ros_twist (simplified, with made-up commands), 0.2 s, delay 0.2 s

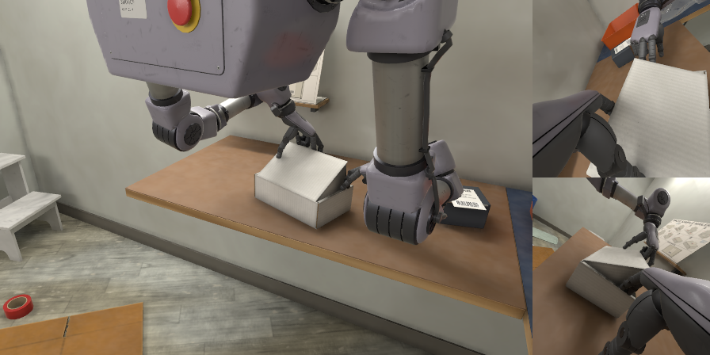R 476 -61 896, 8 26 -96, 22 94 27, 96, tips 15 -12 123, 26 106 124, 5 106 125, -11 40 66, -27 38 60. L 514 167 945, -7 9 -99, -63 77 11, 96, tips 17 11 123, 25 -97 127, 5 -106 125, -11 -41 66, -27 -38 60. Base. Camera -364 -366 1350, 73 54 -42, 60 -80 2

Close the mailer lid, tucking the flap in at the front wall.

right_twist: {linear: {x: 0.000, y: 0.000, z: 0.000}, angular: {x: 0.00, y: 0.00, z: 0.00}}
right_gripper: {position: 0.088}
right_thumb: {thumb_x: 0.000, thumb_y: 0.000, thumb_z: 0.000}
right_index: {index_x: 0.000, index_y: 0.000, index_z: 0.000}
right_middle: {middle_x: 0.000, middle_y: 0.000, middle_z: 0.000}
right_ring: {ring_x: 0.000, ring_y: 0.000, ring_z: 0.000}
right_little: {little_x: 0.000, little_y: 0.000, little_z: 0.000}
left_twist: {linear: {x: 0.027, y: 0.000, z: -0.045}, angular: {x: -0.53, y: -0.47, z: -0.02}}
left_gripper: {position: 0.093}
left_thumb: {thumb_x: 0.000, thumb_y: 0.000, thumb_z: 0.000}
left_index: {index_x: 0.000, index_y: -0.021, index_z: -0.003}
left_middle: {middle_x: 0.000, middle_y: 0.000, middle_z: 0.000}
left_ring: {ring_x: 0.000, ring_y: -0.002, ring_z: 0.007}
left_little: {little_x: 0.000, little_y: 0.000, little_z: 0.000}
cmd_vel: {linear: {x: 0.000, y: 0.000}, angular: {z: 0.00}}
